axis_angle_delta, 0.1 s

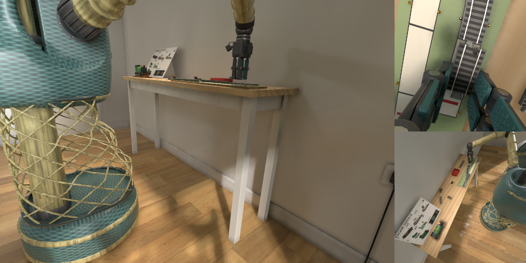R 668 -452 852, -1 0 -100, 100 1 -1, 31. Base. Camera -79 -1081 855, 59 75 -29, 79 -61 4

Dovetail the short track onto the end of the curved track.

position: -0.2 -0.1 -0.6; rotation: -0.36 0.91 0.21 0.2; gripper: 0.0
base: 0.0 0.0 0.0
